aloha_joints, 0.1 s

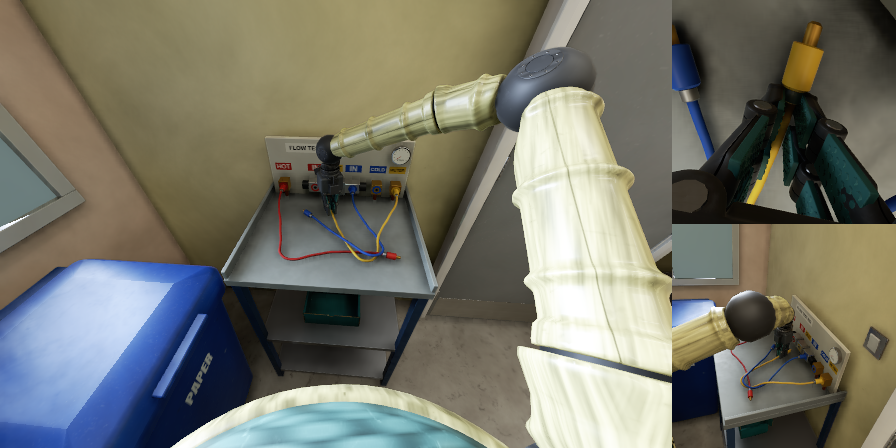R joints 121 18 47 89 -58 -60 36, 823 -34 29, 5 1 -100, 27 -96 0, 11. Torso joints 556. Base. Head -4 40. Camera 135 -7 533, 76 -5 -65, -7 -100 0
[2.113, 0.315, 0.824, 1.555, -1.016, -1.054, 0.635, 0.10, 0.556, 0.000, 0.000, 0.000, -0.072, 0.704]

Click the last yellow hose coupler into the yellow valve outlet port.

[2.154, 0.310, 0.808, 1.557, -0.973, -1.076, 0.815, 0.00, 0.555, 0.000, 0.000, 0.000, -0.069, 0.703]
